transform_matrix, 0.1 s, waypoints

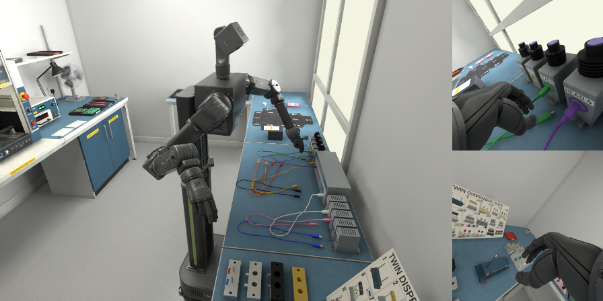R 182 -600 1161, 25 -17 -95, 60 -75 29, 25, tips 12 20 105, 20 58 105, 5 58 105, -8 33 55, -18 32 50. L 435 464 863, 26 -3 -96, -11 -99 0, 8, tips 14 -31 102, 19 -52 104, 5 -52 103, -8 -34 55, -18 -33 49. Base. Camera 398 -1175 1698, -24 85 -46, 96 27 -1
right matrix: 0.763 0.596 0.250 0.182 0.640 -0.750 -0.167 -0.600 0.088 0.287 -0.954 1.161; gripper: 0.025; thumb: 0.012 0.020 0.105; index: 0.020 0.058 0.105; middle: 0.005 0.058 0.105; ring: -0.008 0.033 0.055; little: -0.018 0.032 0.050
left matrix: 0.959 -0.111 0.262 0.435 -0.108 -0.994 -0.026 0.464 0.263 -0.004 -0.965 0.863; gripper: 0.008; thumb: 0.014 -0.031 0.102; index: 0.019 -0.052 0.104; middle: 0.005 -0.052 0.103; ring: -0.008 -0.034 0.055; little: -0.018 -0.033 0.049
base: 0.000 0.000 0.000

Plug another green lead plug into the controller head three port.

right matrix: 0.763 0.595 0.252 0.183 0.640 -0.749 -0.170 -0.599 0.087 0.291 -0.953 1.161; thumb: 0.013 0.020 0.105; index: 0.020 0.059 0.106; little: -0.017 0.032 0.049
left matrix: 0.940 -0.116 0.320 0.436 -0.111 -0.993 -0.033 0.458 0.322 -0.004 -0.947 0.842; gripper: 0.021; thumb: 0.013 -0.022 0.105; index: 0.020 -0.056 0.106; middle: 0.005 -0.056 0.106; ring: -0.008 -0.034 0.056; little: -0.017 -0.033 0.050
